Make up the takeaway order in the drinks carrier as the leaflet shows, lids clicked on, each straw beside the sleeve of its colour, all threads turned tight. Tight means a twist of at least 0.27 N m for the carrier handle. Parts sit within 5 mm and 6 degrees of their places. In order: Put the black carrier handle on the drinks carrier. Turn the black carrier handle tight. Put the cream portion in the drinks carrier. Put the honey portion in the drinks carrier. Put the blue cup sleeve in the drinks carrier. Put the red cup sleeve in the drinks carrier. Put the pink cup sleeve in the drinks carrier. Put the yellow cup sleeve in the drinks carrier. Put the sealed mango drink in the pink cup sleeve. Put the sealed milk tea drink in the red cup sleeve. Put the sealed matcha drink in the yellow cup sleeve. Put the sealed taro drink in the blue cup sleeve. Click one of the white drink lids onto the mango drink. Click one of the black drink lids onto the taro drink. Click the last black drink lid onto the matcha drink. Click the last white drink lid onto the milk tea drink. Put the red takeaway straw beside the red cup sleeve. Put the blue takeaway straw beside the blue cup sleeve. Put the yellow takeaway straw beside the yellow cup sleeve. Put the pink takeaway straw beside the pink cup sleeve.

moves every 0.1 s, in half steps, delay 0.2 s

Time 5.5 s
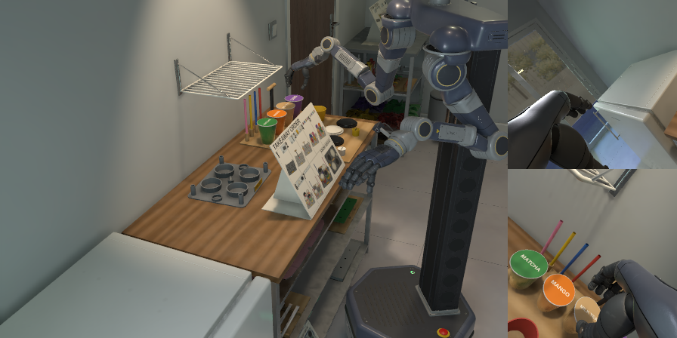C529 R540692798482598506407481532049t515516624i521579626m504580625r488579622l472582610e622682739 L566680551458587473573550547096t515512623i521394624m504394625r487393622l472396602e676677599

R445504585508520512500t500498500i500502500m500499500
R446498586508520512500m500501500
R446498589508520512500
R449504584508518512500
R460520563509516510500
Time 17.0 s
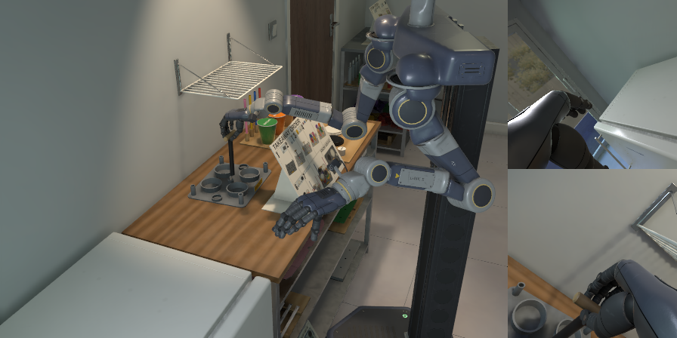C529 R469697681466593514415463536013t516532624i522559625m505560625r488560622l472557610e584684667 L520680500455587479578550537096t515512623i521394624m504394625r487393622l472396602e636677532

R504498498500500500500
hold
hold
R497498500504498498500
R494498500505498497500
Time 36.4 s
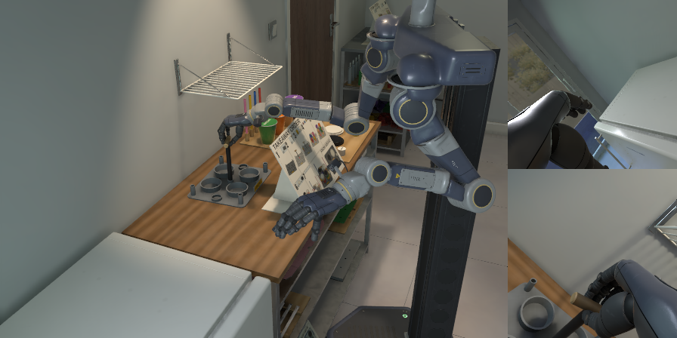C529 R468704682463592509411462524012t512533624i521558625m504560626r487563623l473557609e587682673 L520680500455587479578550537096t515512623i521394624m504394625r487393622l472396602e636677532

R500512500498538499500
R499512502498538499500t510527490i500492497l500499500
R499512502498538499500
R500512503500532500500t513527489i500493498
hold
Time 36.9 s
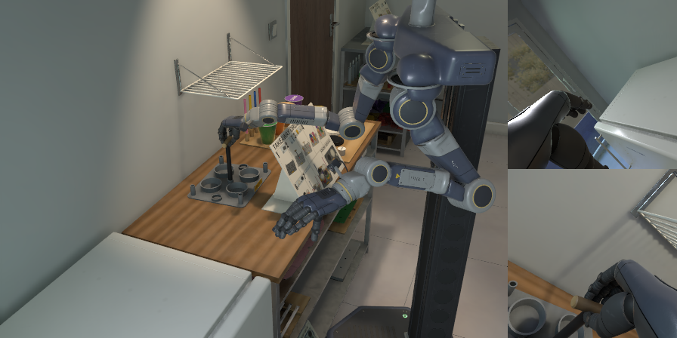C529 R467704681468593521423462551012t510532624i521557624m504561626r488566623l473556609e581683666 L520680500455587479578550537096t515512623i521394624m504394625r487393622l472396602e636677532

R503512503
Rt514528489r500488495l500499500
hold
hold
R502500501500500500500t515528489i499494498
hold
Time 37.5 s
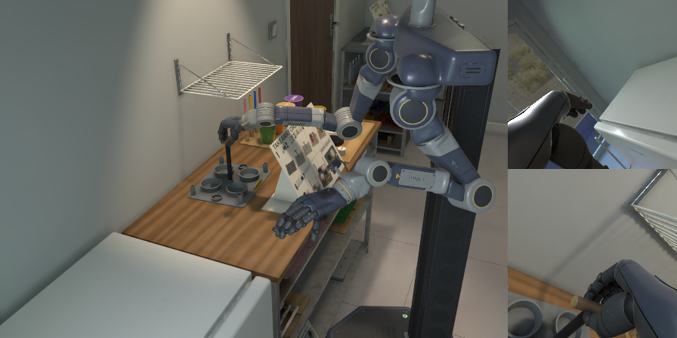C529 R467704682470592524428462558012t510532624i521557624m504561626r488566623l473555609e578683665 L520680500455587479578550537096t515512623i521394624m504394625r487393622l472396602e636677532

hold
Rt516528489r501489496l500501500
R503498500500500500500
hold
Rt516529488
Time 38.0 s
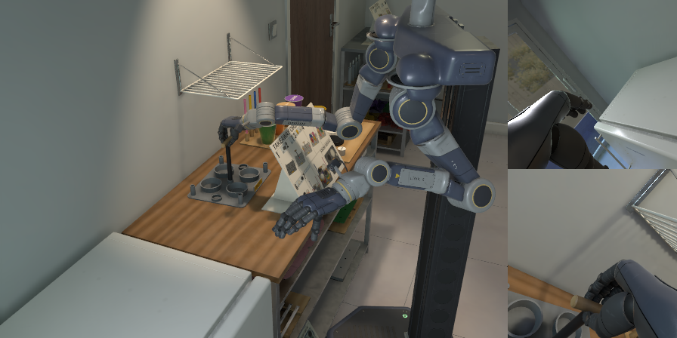C529 R467704682470592524426462556012t511532624i520557624m504561626r488565623l473555609e578683665 L520680500455587479578550537096t515512623i521394624m504394625r487393622l472396602e636677532

hold
hold
R502506501499500502500t509515496i500497499m500494498r500495498
R503512503499492502500t499500500i500499500m500499500r500499500
Rt500498500i500502500m500502500r500502500l500502500
R503512503498500499500t500497500i500503500m500503500r500503500l500503500
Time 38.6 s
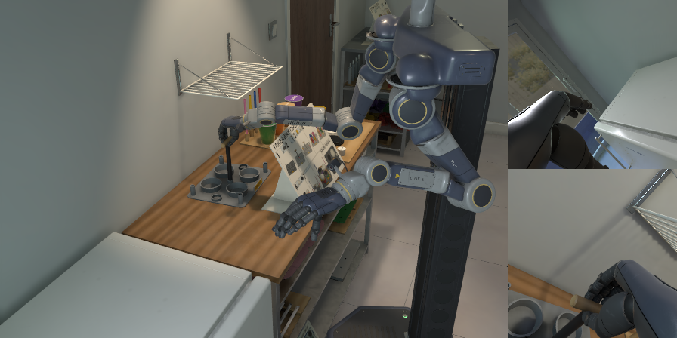C529 R467704682469592523425462554012t512532624i520557624m504561626r488565622l473556609e579683665 L520680500455587479578550537096t515512623i521394624m504394625r487393622l472396602e636677532

Rt500496500i500504500m500504500r500504500l500504500
R502510501t501493500i500508500m500509499r500507500l500511501
Rt502488500i500514501m500513499r500510499l500523500
Rt503490500i500512501l501526500
Rt502494500i501508500r500504499l501518499
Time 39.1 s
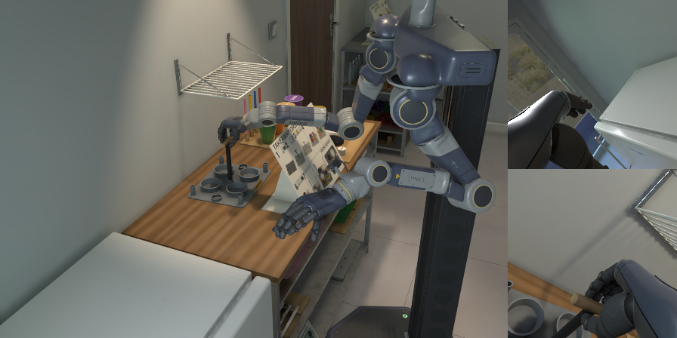C529 R467704682469592522424462552023t512526624i520563625m504567626r488570623l473558608e580683665 L520680500455587479578550537096t515512623i521394624m504394625r487393622l472396602e636677532

Rm500501500l500504500
Rt501500500l499497501
R505492497
R508478496
R514466499498496499500
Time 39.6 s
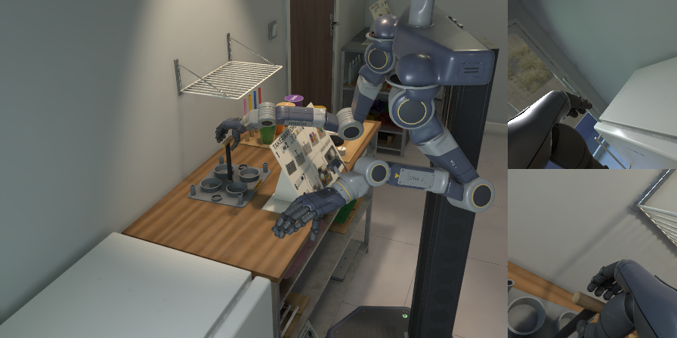C529 R467705682469593521424462553044t514517624i521576625m504577626r488577621l473581609e580684665 L520680500455587479578550537096t515512623i521394624m504394625r487393622l472396602e636677532

R525458505497490497500
R541464516493486496500
R563488540490482494500
R577508557489478491500
R579518561489480491500
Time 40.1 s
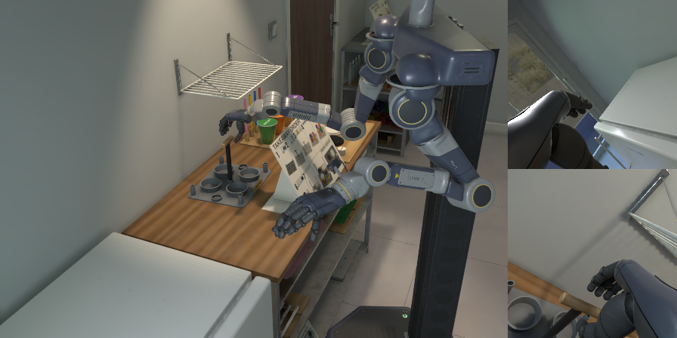C529 R472697683469594517420465549044t515517624i521576625m504576626r488577621l472579610e584684666 L520680500455587479578550537096t515512623i521394624m504394625r487393622l472396602e636677532

R578522563491482492500
R575524563491480492500
R575524563492480491500e529500509
R577522564492480491500
R575518566494478492500
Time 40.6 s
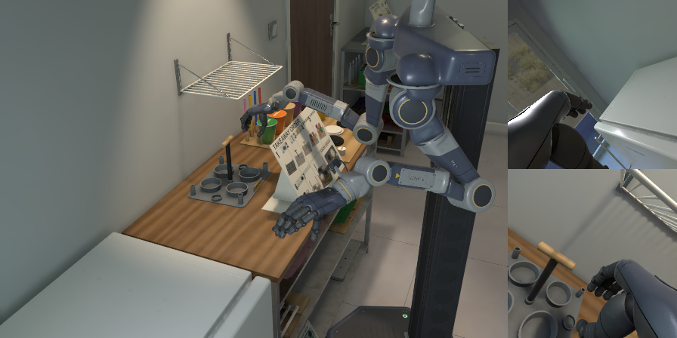C529 R494702699475597502410476535044t515517624i521576625m504576626r488577621l472579610e597687663 L520680500455587479578550537096t515512623i521394624m504394625r487393622l472396602e636677532

R574514567495476491500
R576510569495474491500
R574504570496470492500
R573506569496468492500
R575510566496468492500
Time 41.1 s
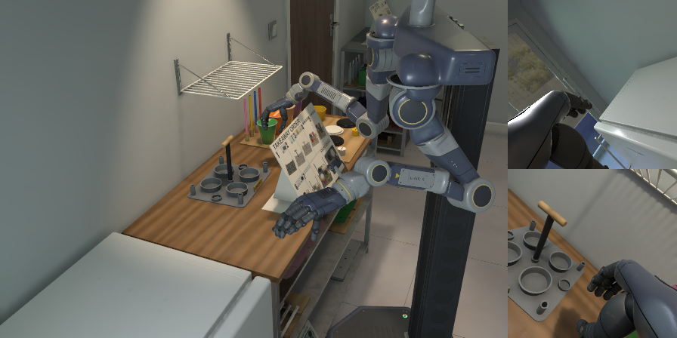C529 R515707718484598492402485516044t515517624i521576625m504576626r488577621l472579610e602685671 L520680500455587479578550537096t515512623i521394624m504394625r487393622l472396602e636677532

R576518561497468495500
R577528557495470493500
R579534548496472492500e513460553
R583538538496472492500
R586540528496470492500
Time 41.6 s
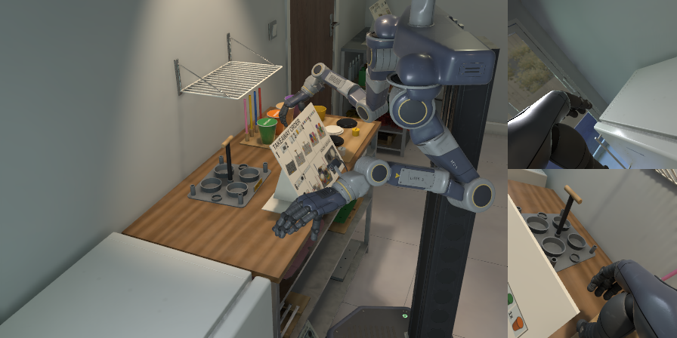C529 R536712736494599484401492486044t515517624i521576625m504576626r488577621l472579610e604676688 L520680500455587479578550537096t515512623i521394624m504394625r487393622l472396602e636677532

R589538515497470495500
R592534502498470496500
R594530485500470494500
R594526472500470497500
R589528462500468497500
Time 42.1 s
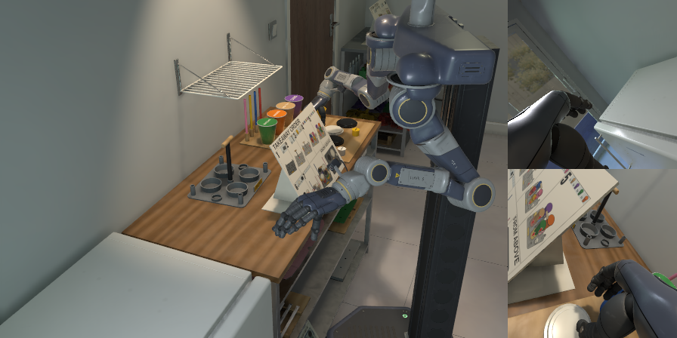C529 R560723743505598481409496459044t515517624i521576625m504576626r488577621l472579610e608667697 L520680500455587478578550537096t515512623i521394624m504394625r487393622l472396602e636677532

R576536462500468497500
R553542468501474496500
R529538478501482496500
R512520489500490497500
hold
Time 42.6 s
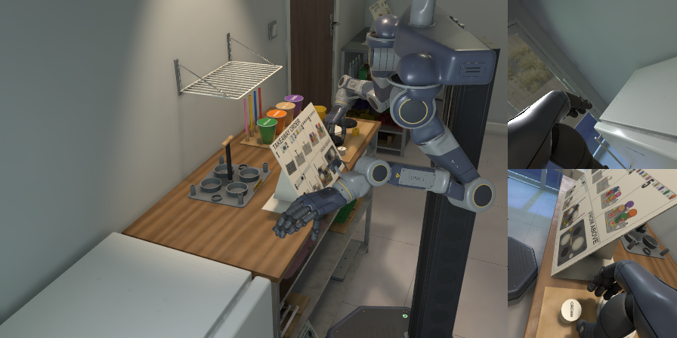C529 R583733734512598483424499435044t515517624i521576625m504576626r488577621l472579610e615670693 L520680500455587479578550537096t515512623i521394624m504394625r487393622l472396602e636677532

hold
hold
Ri500501501
R501500498t500495501i500507502m500503500r500496499
Rt500485502i501516502m501512501r500482491l502488498
Rt500477500i502524499m501522501r502464469l505471487
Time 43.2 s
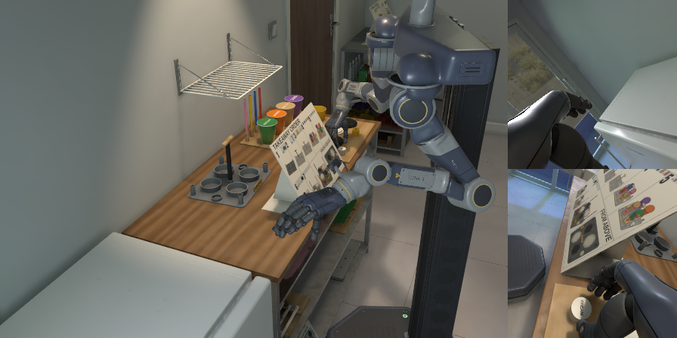C529 R584735733514598484427499431044t515517624i521577626m504576626r488577621l472579610e614670693 L520680500455587479578550537096t515512623i521394624m504394625r487393622l472396602e636677532

Rt500477498i502522497m502525499r502470456l506462466
Rt500484497m501518498r502484457l504474456
Rt500492498l502490468
Rl500499486
Rl501500497
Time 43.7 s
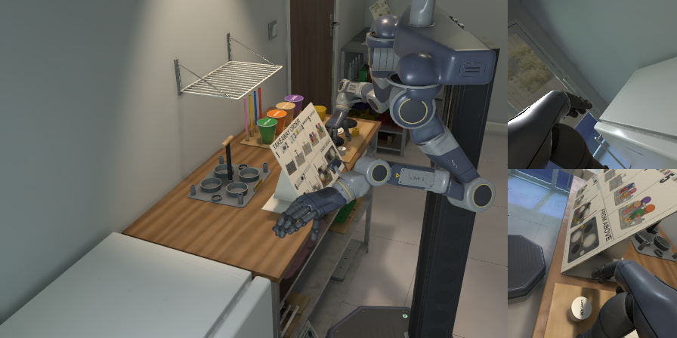C529 R584736733514598484427499431096t515489623i523605624m506605625r490540572l479538570e614670693 L520680500455587478578550537096t515512623i521394624m504394625r487393622l472396602e636677532

Rr500500499l501500498
Rl501500498
hold
Rl500500499
Rl500500499
hold
Rl500501499
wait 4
R500502497t500510501i500490501m500493500
R500504497t500517501i500484501m500487500
R501506496t500515501i500486501m500487501e507500501
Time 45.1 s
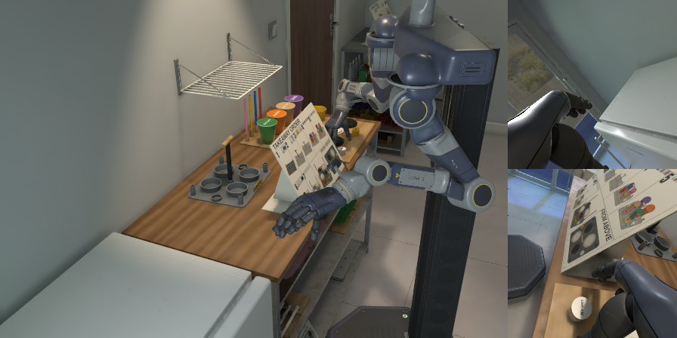C529 R584736733514598484427499432096t515488623i523605624m506606625r490540566l479539560e614670693 L520680500455587478578550537096t515512623i521394624m504394625r487393622l472396602e636677532

R503508497t500513500i500488500m500487500e507498498
R503506497503500500500t500507500i500495500m501488500
R501508496t500506500i500496500m501495500
R501518496i500497500m500495500
R504524495t500506500m500499500r500500499l500500499
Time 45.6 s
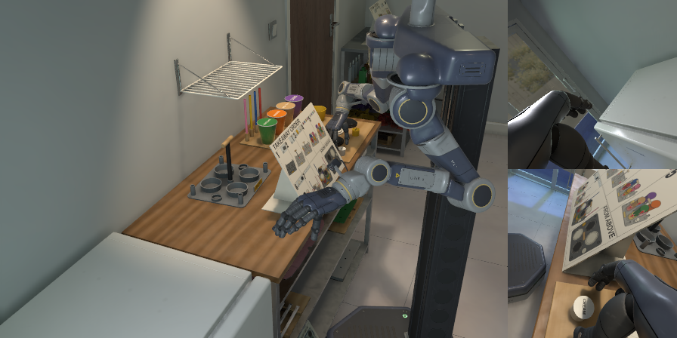C529 R584738733515598485427500431062t515509624i523585625m506585625r490540566l479539560e615670692 L520679500455587479578550537096t515512623i521394624m504394625r487393622l472396602e636677532

R503516497t500501500m500498500r500500499
Rt500506500i500497500m500497500
Rt500498500i500499500m500499500r500500501
Rr500500501
Rt500503500i500496500m500496500
Rt500512500i500488500m500488500
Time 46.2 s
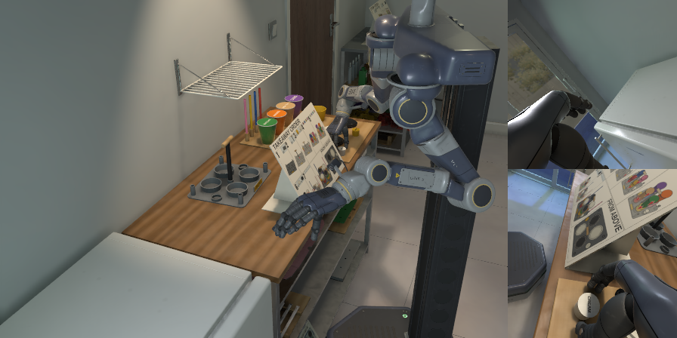C529 R585742732515598485427500431053t515514624i523581625m506582625r490540566l478539559e614671693 L520680500455587478578550537096t515512623i521394624m504394625r487393622l472396602e636677532

Rm500488500
Rt500511500i500488500m500488500
Rt500503500i500494500m500495500
Rt500498500i500500499
Rt501504499i500498499m500499499r500500499
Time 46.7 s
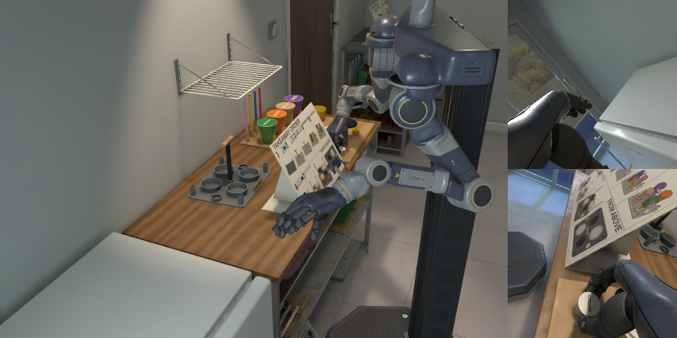C529 R585742732515598485427500431031t515524625i524569626m506569626r490540566l478539559e614671693 L520680500455587478578550537096t515512623i521394624m504394625r487393622l472396602e636677532

Rt501510498i500496499m500497499r500500497l501500498
Rt501513497i499494499m500496498
Ri499494499r500500497l501501497
Ri499493498m500494498r500500497
R501492498r500500497l501500498
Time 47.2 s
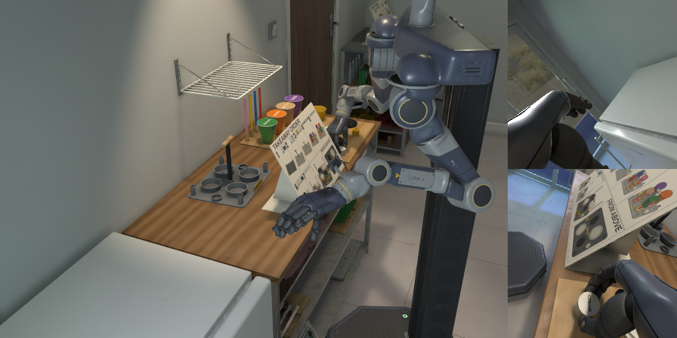C529 R585742732515598485427500431029t515524624i524569625m507568625r490540564l479539557e614671692 L520680500455587478578550537096t515512623i521394624m504394625r487393622l472396602e636677532

R501488498t501511498r500500497l500500498
R501492498i499493499m499495499r500500497l500500498
hold
Rr500501497l500501498
hold
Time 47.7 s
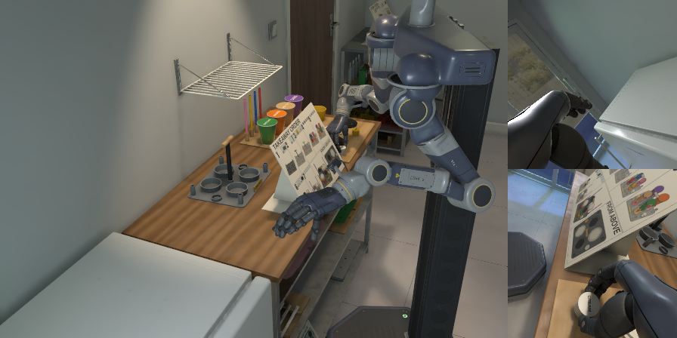C529 R585741732515598485427500431029t515524624i524568625m506567625r490540559l479540554e615671692 L520680500455587479578550537096t515512623i521394624m504394625r487393622l472396602e636677532

hold
Rr500501499l500501499e512492505
Re522484511
R501498498e525480513
Rr499501499l500500499e524478515
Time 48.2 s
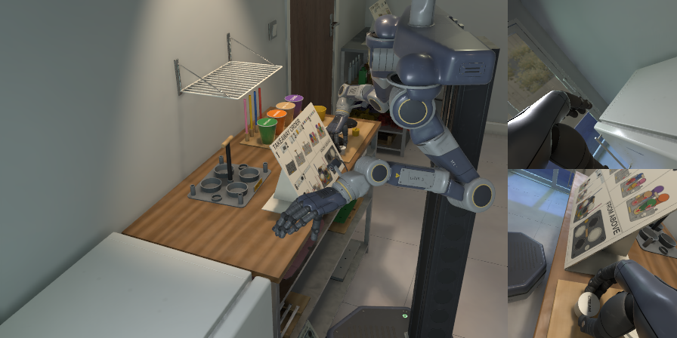C529 R584741732515598485427500431029t515524624i524568626m506567625r490541557l478541552e616670693 L520680500455587479578550537096t515512623i521394624m504394625r487393622l472396602e636677532

Re521478515
Re518476515
Re517474517
R501498498e514472517
Re513472519
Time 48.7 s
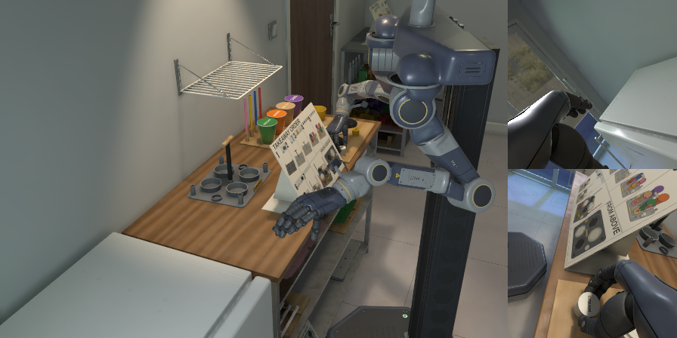C529 R584741732515598485427501431029t515524624i524568626m506567625r490542556l478541551e622664697 L520679500455587479578550537096t515512623i521394624m504394625r487393622l472396602e636677532

Re510472519
Re507470519
Re505468519
Re500470518
Re497470519
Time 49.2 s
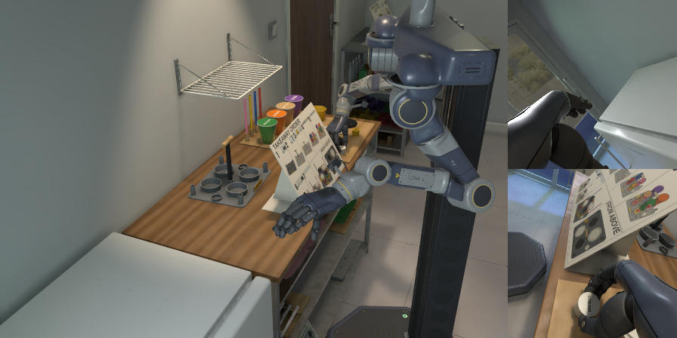C529 R585741732515598485427500431029t515524624i524568626m506567625r490542556l478541551e625656702 L520679500455587479578550537096t515512623i521394624m504394625r487393622l472396602e636677532

Re496468520
Re495470519
hold
hold
hold
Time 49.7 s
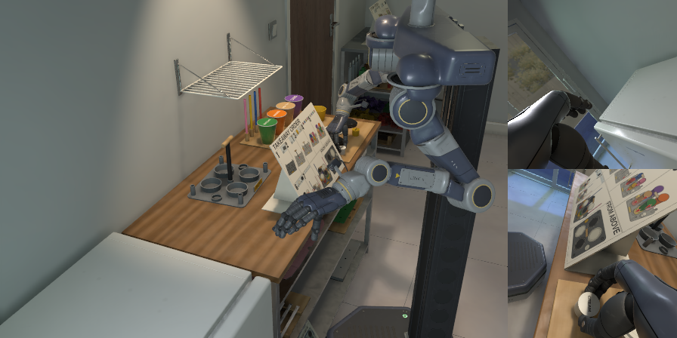C529 R585741733515598485427501431029t515524624i524568626m506567625r490542556l478541551e624647708 L520680500455587479578550537096t515512623i521394624m504394625r487393622l472396602e636677532

hold
R492474504500504500500e506480505
R480450512500510500500e511466512
R454450527500512500500e486474514
R429460537500512500500e451490519
R414472540500514500500e428498518
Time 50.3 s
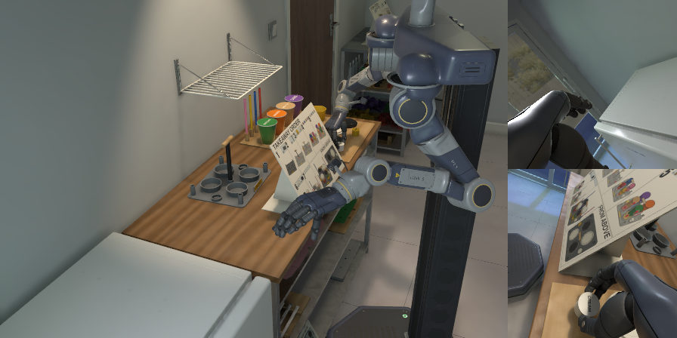C529 R582735734514598484425500434029t515524624i524568626m506567625r490542556l478541551e625643709 L520679500455587478578550537096t515512623i521394624m504394625r487393622l472396602e636677532

R409482536502516501500e421504517
R407482524502518501500e431502510
R406476512500520500500e451496503
R409470497502524501500e481486507
R410464482502526501500
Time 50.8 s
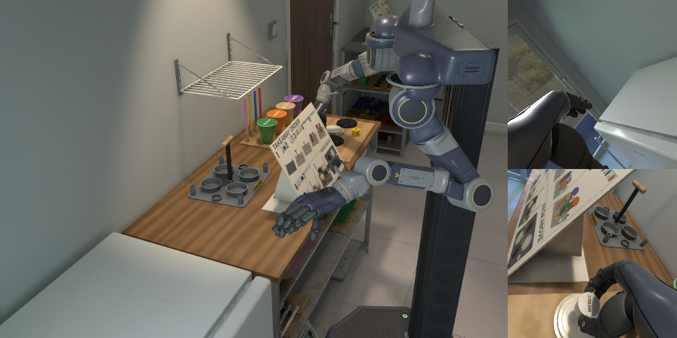C529 R559728744512598482416500446029t515524624i524568626m506567625r490542556l478541551e607642713 L520679500455587478578550537096t515512623i521394624m504394625r487393622l472396602e636676532

R414462472502526501500
R413466466502526501500
R410478467500526500500e485484506
R408488467499524502500e468488504
R408500467500522503500e457498501
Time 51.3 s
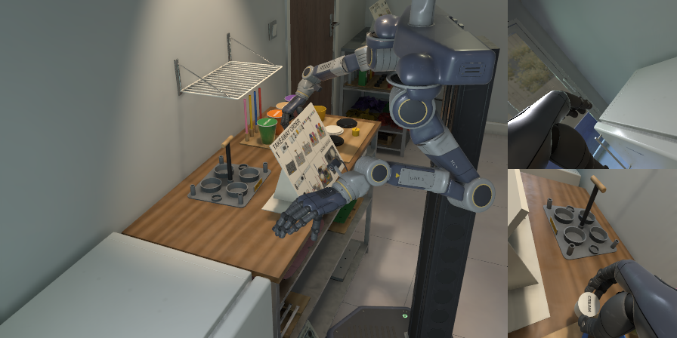C529 R533719739507598480405501467029t515524624i524568626m506567625r490542556l478541551e605638715 L520680500455587478578550537096t515512623i521394624m504394625r487393622l472396602e636677532

R409510465502520501500
R413518458502520501500
R417524456502522501500
R419530453502522501500e443512486
R423536451502524501500
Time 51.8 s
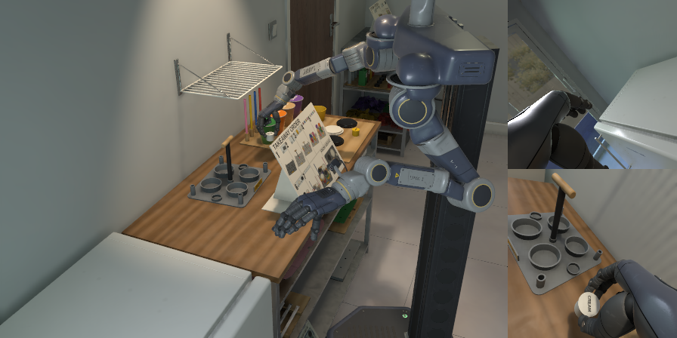C529 R507721730503598479401500488029t515524624i524568626m506567625r490542556l478541551e592638714 L520680500455587478578550537096t515512623i521394624m504394625r487393622l472396602e636677532

R426542451500526500500
R432546453502524501500
R447548463502522501500t500512497m501496498r500501500
R467546475502520501500
R486528486502512501500
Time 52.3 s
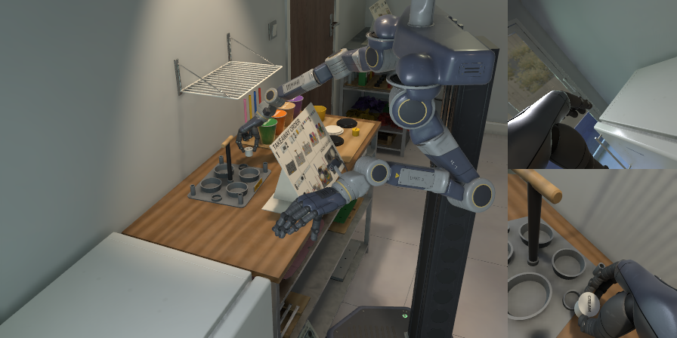C529 R485732717498598479401500511029t515524624i524568626m506567625r490542556l478541551e576643708 L520680500455587478578550537096t515512623i521394624m504394625r487393622l472396602e636677532

R498508496
hold
hold
R504502498
R504506498
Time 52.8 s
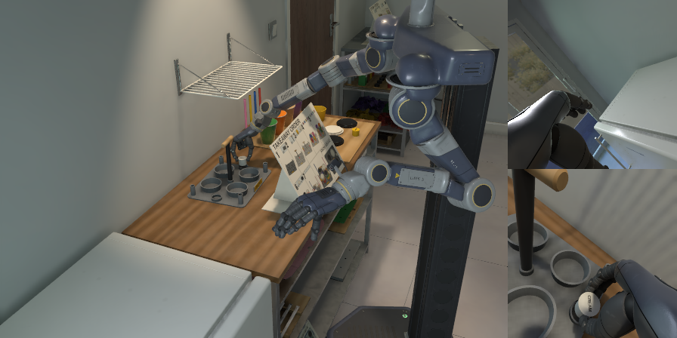C529 R480738714496598479402500520029t514524624i524568626m507568625r490543556l478541551e571647704 L520680500455587479578550537096t515512623i521394624m504394625r487393622l472396602e636677532

R504512498
R503516497
R503514497t502511498
R501510498e491502492
Re491498495
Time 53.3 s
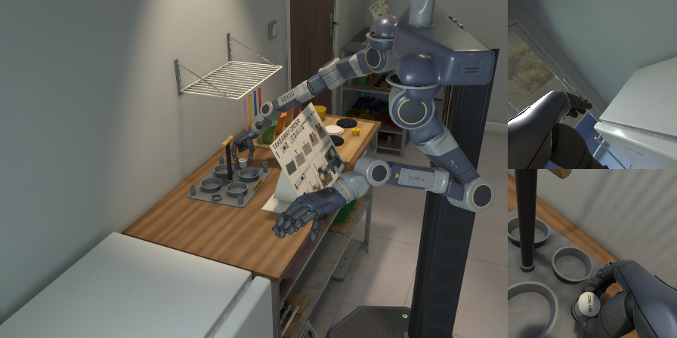C529 R480741714496598479402500520029t514524624i524568626m507568625r490543556l478541551e571649702 L520680500455587479578550537096t515512623i521394624m504394625r487393622l472396602e636677532

hold
hold
hold
Rt501506499i499496499m500498499
Rt500499500i500499500m500499500
Rt500498500i500502500m500502500
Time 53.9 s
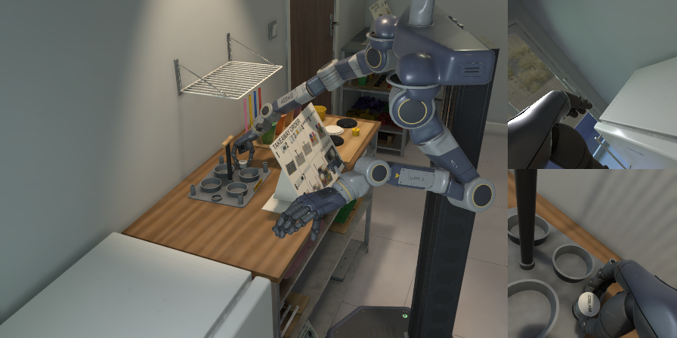C529 R480743714496598479402500520030t514524624i524568626m507568625r490543556l478541551e569650701 L520680500455587479578550537096t515512623i521394624m504394625r487393622l472396602e636677532

Rt500497500i500503500m500503500
Rt500497500i500504500m500504500
Rt500493500i500508500m500508500r500499502l500499501
Rt500490500i500511500m500511500r500497503l501498505
Rt501492500r500498506l501499504
Rr500499504l501498504
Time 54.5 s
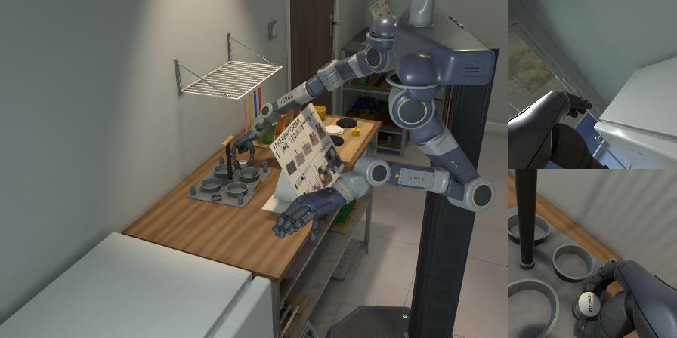C529 R480743714496598479402500520043t514517624i524576626m507575625r490542557l478541551e569650701 L520680500455587479578550537096t515512623i521394624m504394625r487393622l472396602e636677532

Rm499502500l501499504
Rr500500502l500500504
Rr500500502
R503490500r500500502l500500502
R503474503r500500502
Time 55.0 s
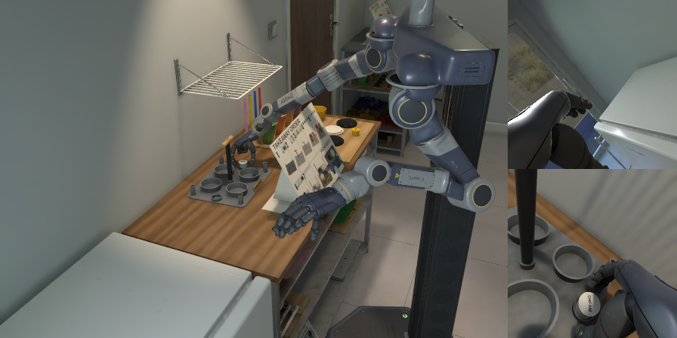C529 R480743714496598479402500520056t515511624i524582626m506582625r490540563l478539558e569650701 L520680500455587479578550537096t515512623i521394624m504394625r487393622l472396602e636677532

R507458511500502500500r500500502
R515450520500506500500r500500502
R532450537498510499500
R549456560496514499500
R562460573492512501500e553480527
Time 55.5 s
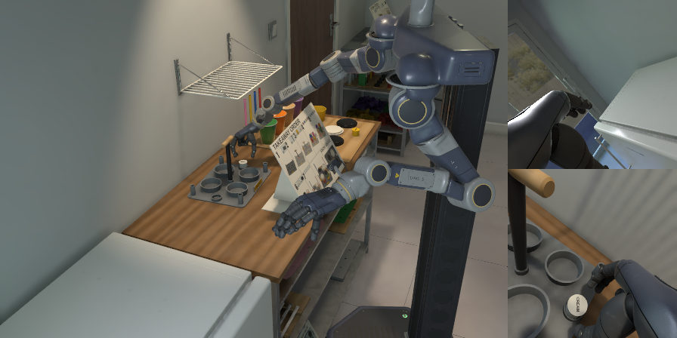C529 R482734717495598480403500523056t515511624i524582626m506582625r490540566l478539560e573643707 L520680500455587479578550537096t515512623i521394624m504394625r487393622l472396602e636676532

R566462574487508500500
R567462572487506500500
R569462571487504500500
R570460569486504498500
R571460568487504497500
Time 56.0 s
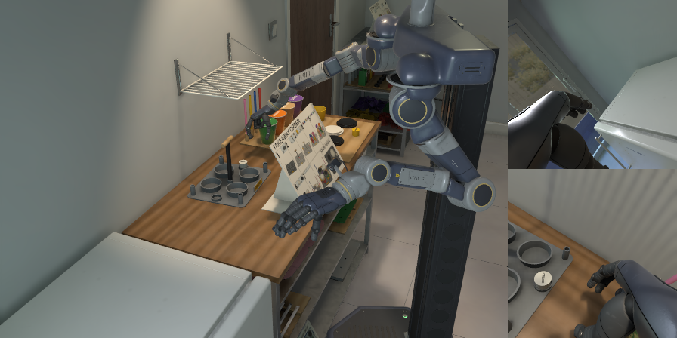C529 R500723737493595471405503532056t515511624i524582626m506582625r490540566l478539560e587638713 L520680500455587478578550537096t515512623i521394624m504394625r487393622l472396602e636676532

R570458566488502495500
R569456564490504494500
R569454561491506492500
R570450559492508491500
R570446556495512488500
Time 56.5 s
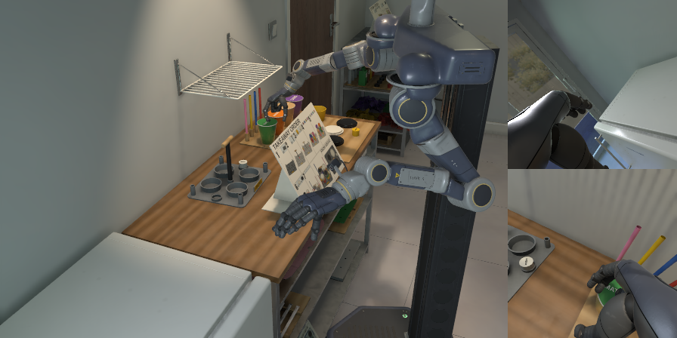C529 R519712756495592460407511535056t515511624i524582626m506582625r490540566l478539560e594636715 L520680500455587478578550537096t515512623i521394624m504394625r487393622l472396602e636676532

R567442554499516486500
R565444547501518483500
R559446539500520482500
R551450532501520480500
R545454527503522481500
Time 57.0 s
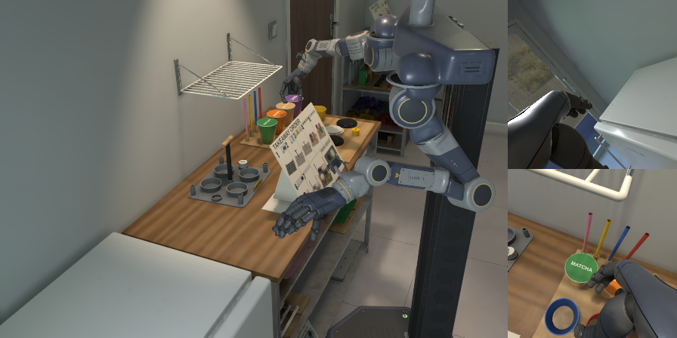C529 R537697771501591458415523548056t515511624i524582626m506582625r490540566l478539560e596627717 L520680500455587479578550537096t515512623i521394624m504394625r487393622l472396602e636676532

R540458521503522481500e516450503
R540460518504524480500e510452503
R537460515502526478500
R532464514501526480500
R531468513500526482500
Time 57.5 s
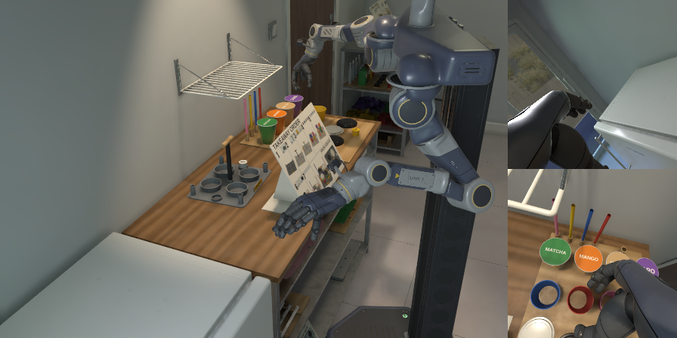C529 R549686779509591459434537566056t515511624i524582626m506582625r490540566l478539560e601615718 L520680500455587479578550537096t515512623i521394624m504394625r487393622l472396602e636677532

R531470510500526482500
R530472507501528480500
R530476507500530482500
R532480506499530483500
R530484504499530483500
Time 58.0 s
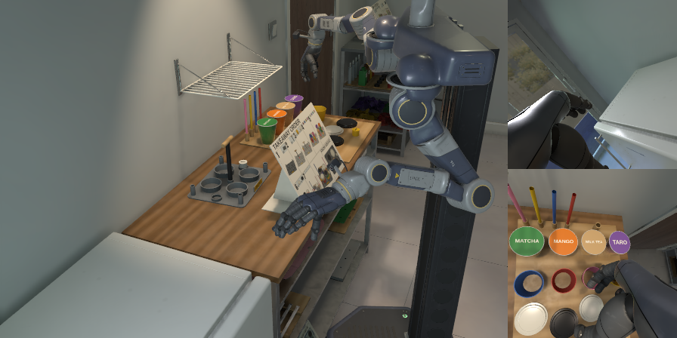C529 R558677782514589456462546580056t515511624i524582626m506582625r490540566l478539560e600607718 L520680500455587478578550537096t515512623i521394624m504394625r487393622l472396602e636677532

R531490503500532484500
R533496501500534484500
R537500500500534487500
R537506497501534490500e514506502
R538512498502534491500e520510501
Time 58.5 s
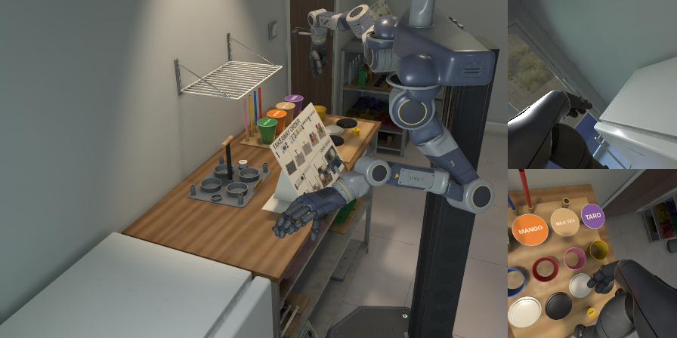C529 R566675784513586451496550586056t515511624i524582626m506582625r490540566l478539560e597606718 L520680500455587478578550537096t515512623i521394624m504394625r487393622l472396602e636677532

R539518497504532493500
R539524494507532495500
R539526494509532495500
R540532492511530496500
R540538492511530496500
